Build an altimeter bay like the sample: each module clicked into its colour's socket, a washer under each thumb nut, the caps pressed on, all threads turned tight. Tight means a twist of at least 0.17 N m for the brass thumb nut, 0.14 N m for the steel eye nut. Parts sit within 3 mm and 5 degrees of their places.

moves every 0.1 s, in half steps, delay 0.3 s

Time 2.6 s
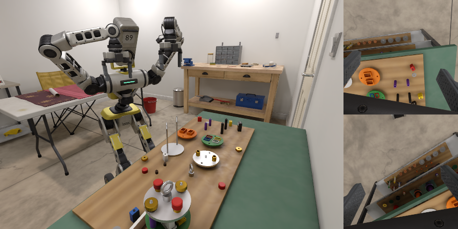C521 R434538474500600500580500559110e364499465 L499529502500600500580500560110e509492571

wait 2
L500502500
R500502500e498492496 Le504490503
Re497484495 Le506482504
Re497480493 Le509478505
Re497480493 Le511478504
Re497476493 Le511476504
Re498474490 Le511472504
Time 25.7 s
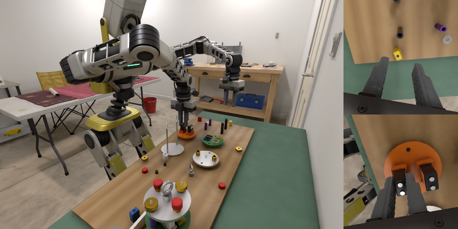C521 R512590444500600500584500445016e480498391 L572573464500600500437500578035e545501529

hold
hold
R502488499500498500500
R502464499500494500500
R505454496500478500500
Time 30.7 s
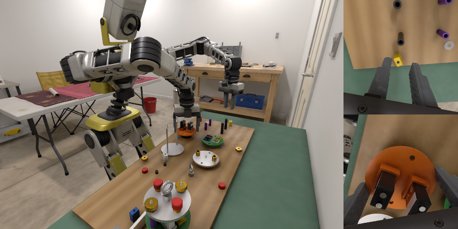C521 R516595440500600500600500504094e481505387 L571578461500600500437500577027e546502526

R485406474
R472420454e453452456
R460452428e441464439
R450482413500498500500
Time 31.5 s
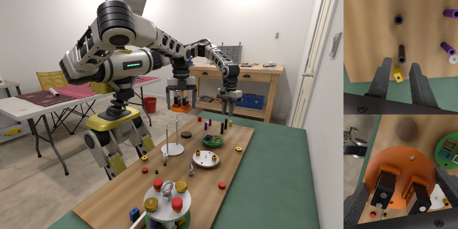C521 R508563426500600500600500505094e464487372 L569584458500600500436500577027e547504523

R489514481
R497506495500498500500
R500500500
R500498500500500500500
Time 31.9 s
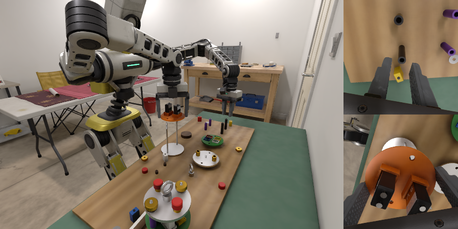C521 R499566411500600500600500505094e453489360 L569584458500600500436500577027e547504523

hold
hold
R501502502
hold
R500506500
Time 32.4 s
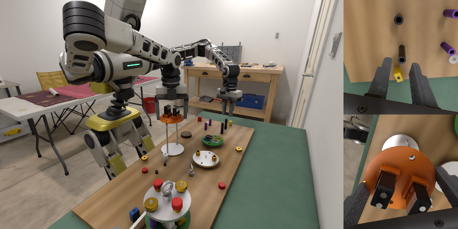C521 R499567410500600500600500506094e452490360 L569584458500600500436500577027e547504523

R500508500
R500508500
R500506500
hold
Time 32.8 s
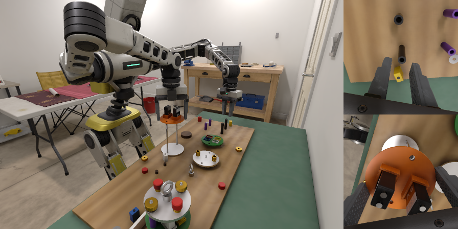C521 R499568411500600500600500506094e453490360 L569584458500600500436500577027e547504523

hold
hold
R500522500e509504505 L498516501
R500548500e518518505 L496532502501498502500
R500574500e523532502 L496536502
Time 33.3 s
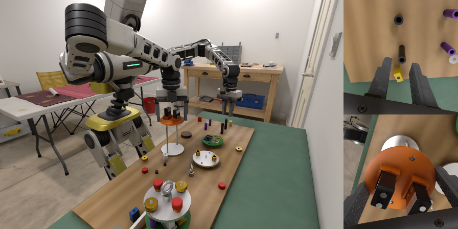C521 R499569411500600500600500506094e453491360 L569584458500600500436500577027e547504523

R500588500 L500528500500500500500
R500596500 L500516500
R500592500
R500576500 L500500500
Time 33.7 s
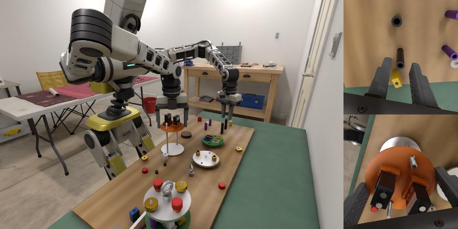C521 R499578411500600500600500506094e456494360 L568589458499600500435499576027e548506522

R500554500
R498528501
hold
hold
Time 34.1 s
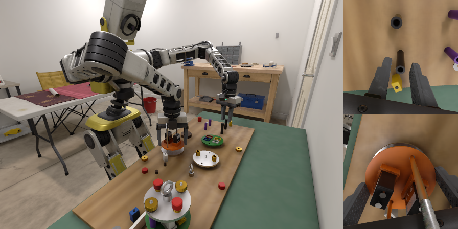C521 R499597411500600500600500506094e462505361 L568591458500600500436500577027e548507521

R500500500500500500516 L500500500500500500473
hold
hold
hold
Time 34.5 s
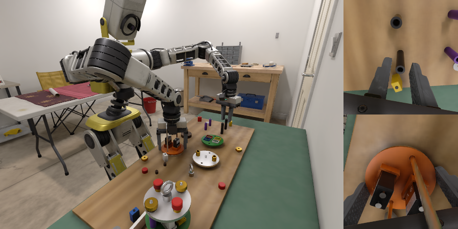C521 R499601411500600500600500506094e463508361 L568591459500600500436500577027e548507521

hold
hold
R500474500 L500476500
R500446500e488464499 L496450497
R501420497e478448495 L479430488
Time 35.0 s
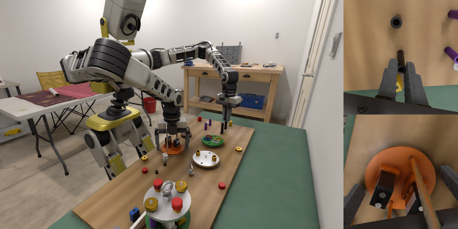C521 R499601411500600500600500506110e463508361 L568591459500600500436500577011e548507521

R498408490500498500500e467444491 L459426475
R490408469500492500500 L437434461
R481422445500484500500 L420448452
R473458420501476502500 L413458446
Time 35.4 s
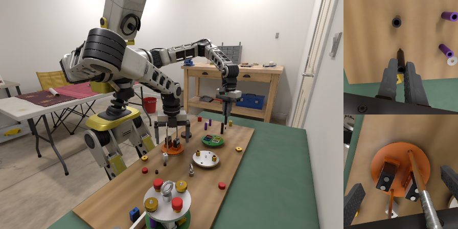C521 R499591411500600500600500506110e460501361 L566582457500600500436500577011e547503523

R469492402501472502500 L412458444
R468514394498470501500 L412458444
R468522394498470501500 L413458446
R466524394500470500500e421522473 L413458446e485464439
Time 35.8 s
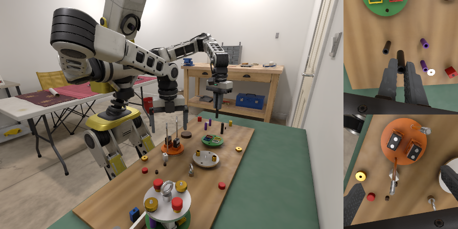C521 R495575400500600500599500516110e446494354 L551570448500600500436500577011e546497517

R468524394500470500500 L413458446e479462437
R468522394497468499500 L411458447e476464434
R468524394498468501500e433536485 L413458446
R466524394500470500500e435542489 L415460447
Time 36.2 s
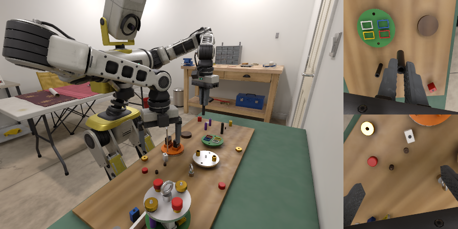C521 R488579377500600501593500537110e428500345 L532561436500600500436500577011e544490505

R466524394500470500500 L422464451
R467522396498470501500 L438478463
R470522404498470501500 L459494475
R479524426498478501500 L481502487
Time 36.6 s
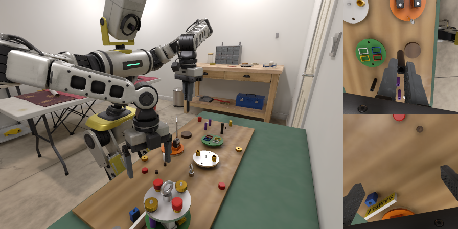C521 R481584354500600501582500557110e414507342 L514552424500600500436500577011e538482490

R487524453500486500500 L493502494
R494516478 L500500500
hold
hold
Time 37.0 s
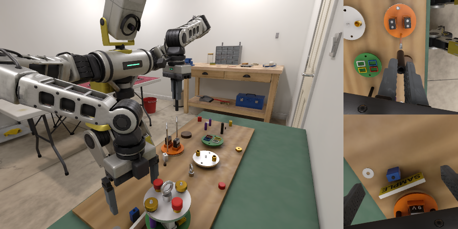C521 R475589335500600500569500572110e407511342 L504550418500600500436500577011e534480482

hold
hold
L500516500
L501530502
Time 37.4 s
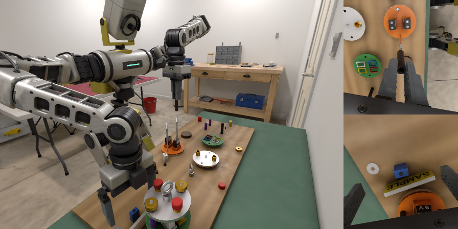C521 R474591332500600501567500574110e407512342 L504550418500600500436500577011e534480482

L501530502
L500520500
L500516500
L500514500
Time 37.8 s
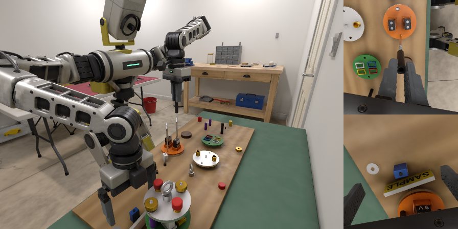C521 R474591332500600500567500574110e407512342 L504554419500600500436500577011e535482482

L500508500
hold
hold
R500500500500498500460 L500522500
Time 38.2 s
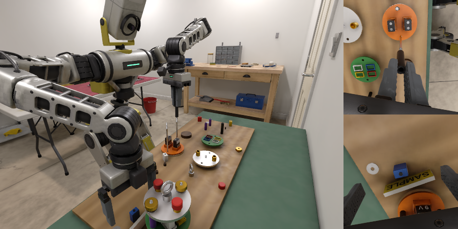C521 R474591332500600500567500574110e407512342 L504557419500600500436500577011e535483481

R500502500500498500460 L500548500
R500518500500498500460 L500572500e504526480
R498536501500498500466 L500586500
R498542501 L500594500
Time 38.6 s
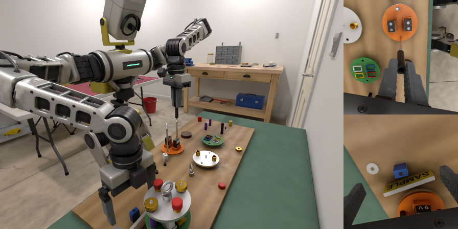C521 R474591332500600500567500574092e407512342 L504558419500600500436500577011e535484480

R500534500 L500590500
R500520500e504516498 L500574500
R500508500 L500552500
L500528500
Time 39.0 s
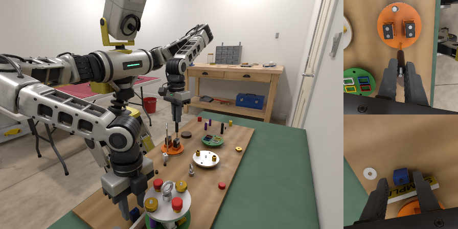C521 R474597332500600501566500575036e408514342 L504576419500600500436500577011e537491476

hold
hold
R500500500500498500500
hold
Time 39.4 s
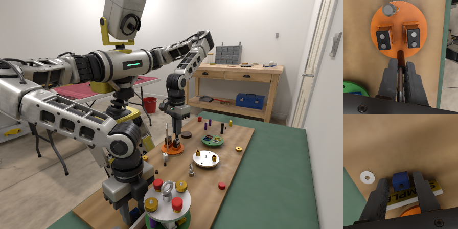C521 R474600332500600500566500575036e409516342 L504588419500600500436500577011e537498472

hold
R500500500500500500464 L500500500500500500516
hold
hold
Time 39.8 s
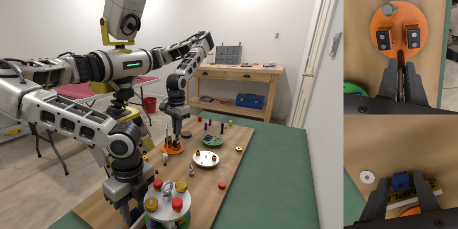C521 R474600332500600500565500576036e409516342 L504588419500600500436500577011e537498472

hold
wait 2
R501474502 L500474500
R503446507500504500500 L500444500
R519426526499512498500 L500416500
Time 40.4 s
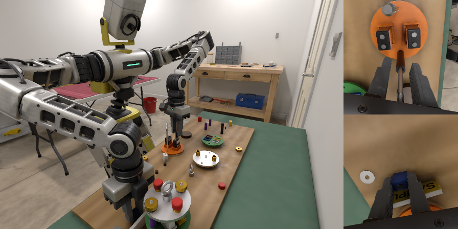C521 R474600332500600500565500576021e409516342 L504588419500600500436500577027e537498472

R534426548500522500500 L501402502
R549450572500532500500 L508396512500496500500e494444543
R561478588500540500500e563478502 L516406530500490500500
R567496596500542500500e580482505 L531448561500480500500
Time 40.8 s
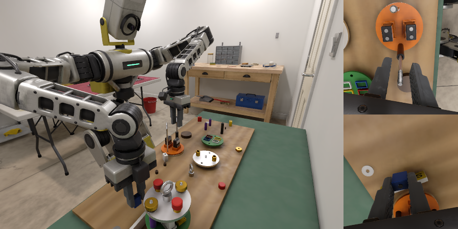C521 R478586337501600500572500570021e408512342 L504572419500600500436500577027e537490477

R570502597500544500500e587484510 L544494585500470500500
R568506598500544500500 L551528595500468500500
R567504596502546499500 L550544593502468499500
R567504596504546498500 L549552594503468501500
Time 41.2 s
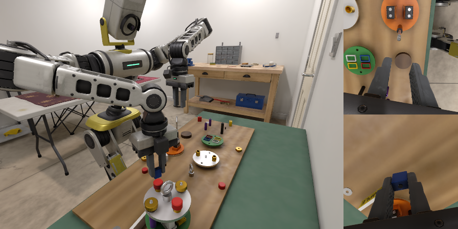C521 R490584354500600499587500549021e419509342 L509560428500600499428500569027e537483488

R569504596505544497500 L549552594501468502500e513526598
R570504597509544496500 L549552594500468500500e508538602
R570502597510544493500 L548550592502468499500e508570611
R569504596511544490500 L548552592502468499500e500590622
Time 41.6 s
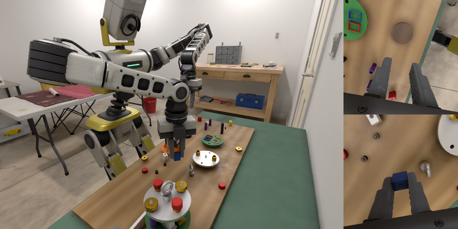C521 R504585375500600501598500518021e439508347 L519569448500600500414500550027e542486508

R569504596513544490500 L550550593500468500500e480590618
R569502596512544488500 L550550592500470500500e464582612
R569502596510544489500 L545548587502472499500
R567508595507542490500 L536544567501478497500
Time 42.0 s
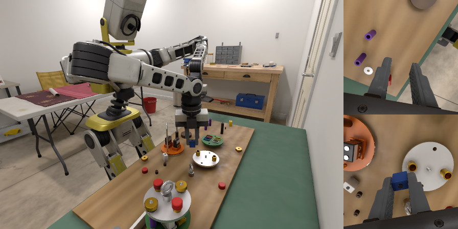C521 R519586396506600507599495486021e455509355 L529580468499600500404500528027e543500532

R561514588504538494500 L522536543501486497500
R543526564503528496500 L511520519502492499500
R525534535501516497500 L503506505
R510526511499508498500 L499500498500500500500
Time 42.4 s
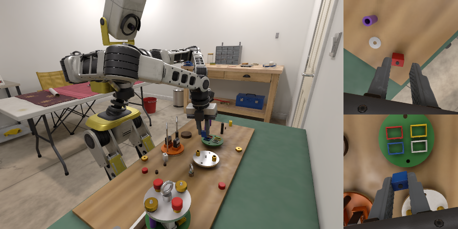C521 R533587416516598510589490456021e469511367 L538590484500600499401500510027e535513552

hold
R499500498500500500500
hold
hold
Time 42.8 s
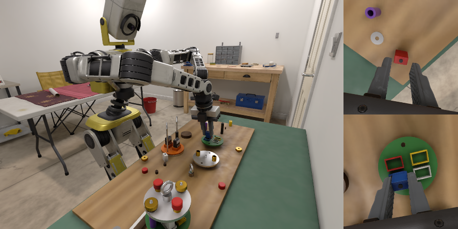C521 R538592423518598508583489446021e476515375 L539591486500600500400500508027e534515554

hold
R496502500
R492506497
R492506497
R493506499
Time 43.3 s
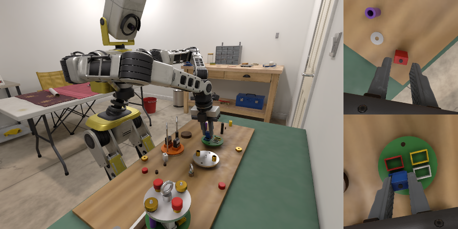C521 R538592423518598508584489446021e476515375 L539591486500600500400500508027e534515554

R493506499
R495506498499500503500
R500504500496500511500
R503504501491502519500
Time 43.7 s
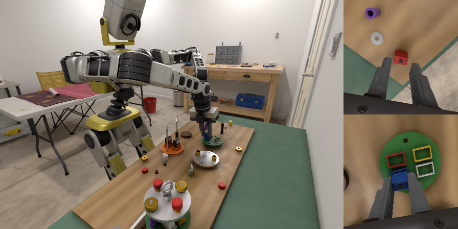C521 R537594423518598508584489446021e475515374 L539591486500600500400500508027e534515554

R505502502489502523500
R505502502489500523500
R504500503493500514500
hold
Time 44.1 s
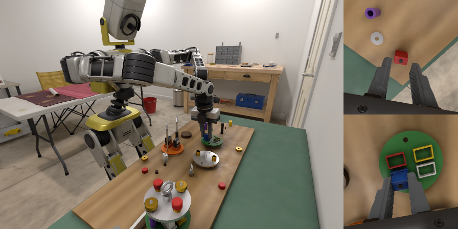C521 R536594423508600504584495446021e477516377 L539591486500600500400500508027e534515554

hold
R500508500
R500518500
R500522500
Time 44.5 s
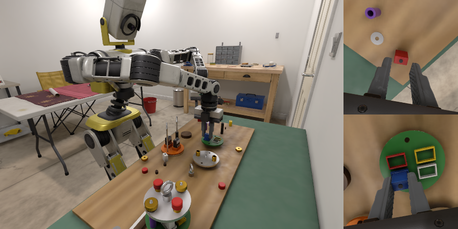C521 R537595423500600500584500446021e481517384 L539591486500600500400500508027e534515554

R500530500
R500532500
hold
hold
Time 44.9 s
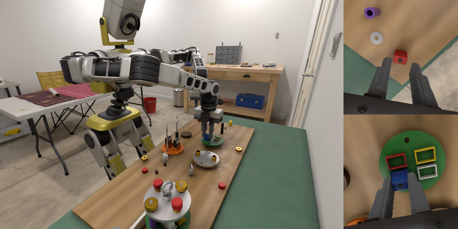C521 R537595423501600500584499446021e481517384 L538591486500600500400500508027e534514554

R500514500 L504516500500494500509
R500500500 L506532499500488500500
R500496500 L504542500500488500500e507516492
L501538502e505520496
Re502492504 L498524501500498500500e504516500
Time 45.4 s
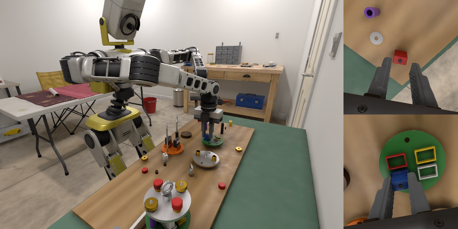C521 R537595423500600500584500446021e481517384 L539594486500600500400500505036e535515553

hold
hold
hold
R500500500500500500510 L500500500500500500464
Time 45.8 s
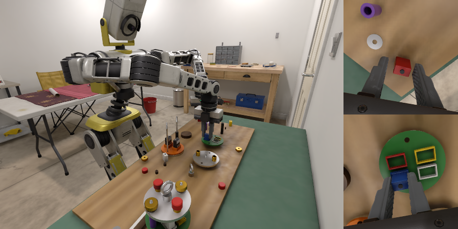C521 R537595423500600500584500446021e481517384 L539600486500600500400500501036e535518553

R500500500500500500507
hold
hold
hold
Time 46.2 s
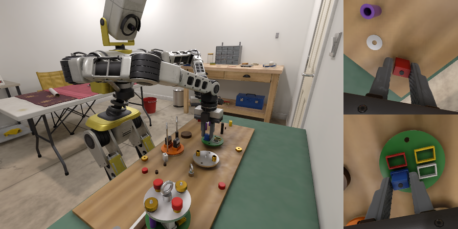C521 R537595423500600500584500446029e481516384 L539600486500600500400500501021e535518553

hold
R500476500
R496448497500498500500 L500496500
R487424491500492500500 L499476498
R472412482500482500500 L501450493500502500500
R452418467500468500500 L500432471497508499500
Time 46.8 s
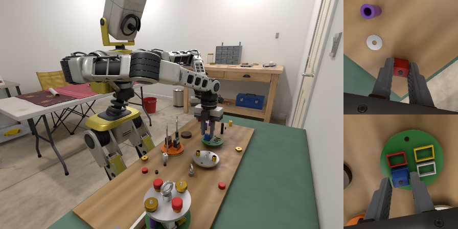C521 R537591423500600500584500446028e481515384 L539600486500600500400500501021e535518553

R432434454501456502500 L500428445495516498500
R419452445501446502500 L502450415492524497500
R411464442501442502500 L503478395491528495500e549474415
R408468441500440500500 L502498386487532495500e544480402
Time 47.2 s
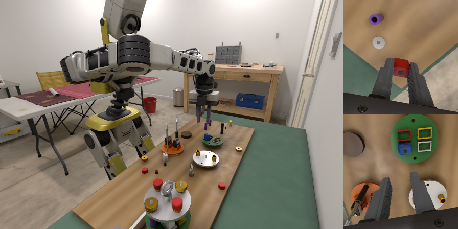C521 R529574418501600500592499461028e475505376 L539589482501600499400501505021e535516553

R408470440498440501500 L503504384485534496500
R408480440499438503500e411490442 L503506384485534496500
R413500441499440503500 L503510384485532496500
R429540452501452502500 L504512386488532499500
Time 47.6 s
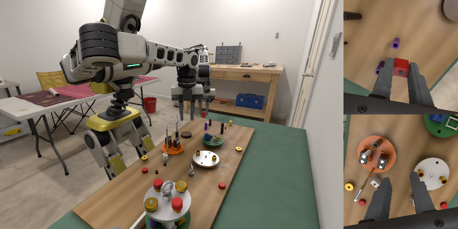C521 R511566406501600500600499503028e459499360 L540584460503600491404505526021e544511536

R449578467501468502500 L504518396491530500500
R474600483501484502500 L504530428496520500500
R491602495 L502538462497510499500
R498584501498498501500e515534499 L502526486
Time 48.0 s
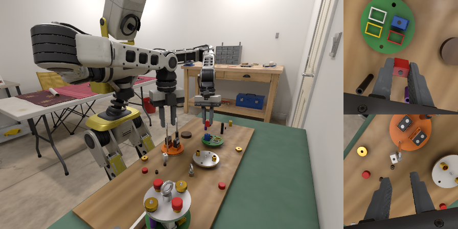C521 R494570395501600500592499540028e441501349 L540586435501598482413509548021e549512516

R500560500
R500530500 L501500502500502500500
L501500502
L501500502500500500500
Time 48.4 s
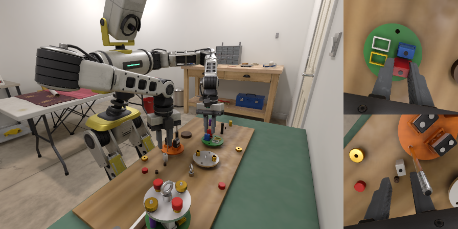C521 R492590393500600500589500545028e442512347 L541592427500598480416511554021e550516506

hold
hold
L500504504
L499508507500498500500
L499508507
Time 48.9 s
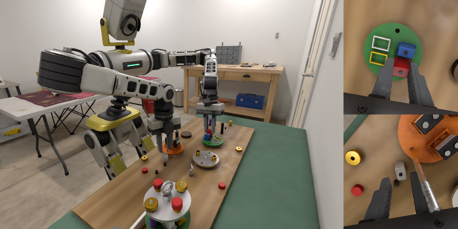C521 R492591393500600500589500545028e442512347 L541592427500598480417511554021e550516507

L499506507
L501506506
L500506504503500501500
L500504500512500501500
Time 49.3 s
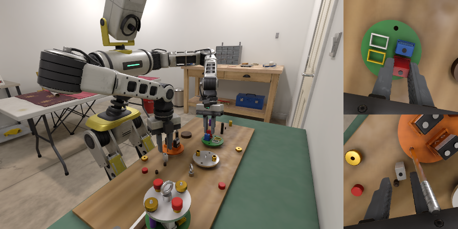C521 R492591393500600500589500545028e442512347 L541593429500598480416511554021e550517507

L498502496522498499500
L499502494526498499500
L502502495524500500500
L501502497515500499500
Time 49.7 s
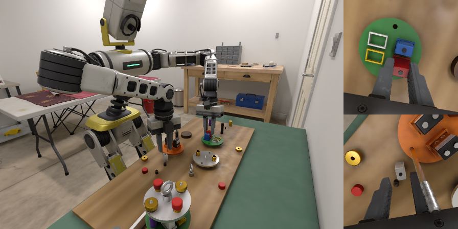C521 R492591393500600500589500545028e442512347 L541594429499599486416507554021e550517506

hold
hold
hold
L502508499
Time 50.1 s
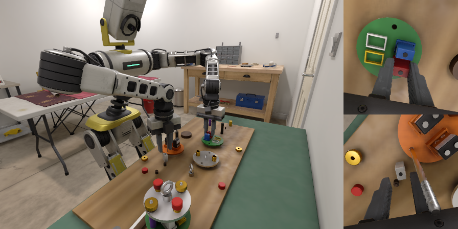C521 R492591393500600500589500545028e442512347 L541595429500600500416500554021e549516496

L500516500
L500524500
L500532500
L500532500
hold
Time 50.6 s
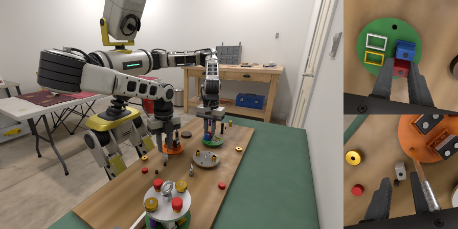C521 R492591393500600499589500545028e442512347 L541595428500600500416501554021e549516496

hold
hold
R504520498500502500500 L500514500
R505538497 L500500500e500492500
R504542498503502501500 L500498500
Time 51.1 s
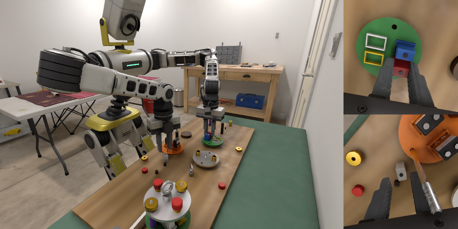C521 R491591393500600499589500545028e442512347 L541595428501600500416501554021e549517496

R500534500
R500520500500500500500
R500508500
hold
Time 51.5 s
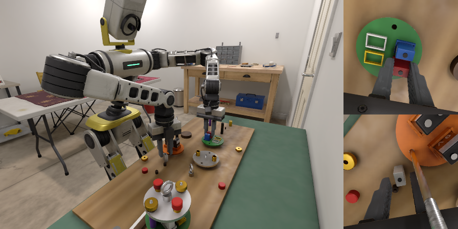C521 R492597393500600500590500544028e443515348 L541595428500600500416500554021e549516496

hold
R500500500500500500472 L500500500500500500510
L500500500500500500507
hold
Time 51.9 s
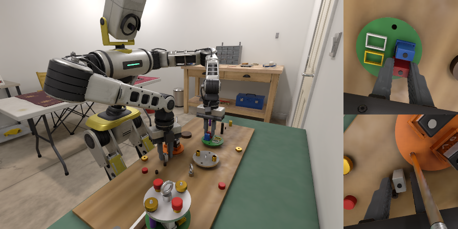C521 R492600393500600500590500544028e444517348 L541595428500600500416500554021e549516496

hold
hold
hold
R500476500 L501474502
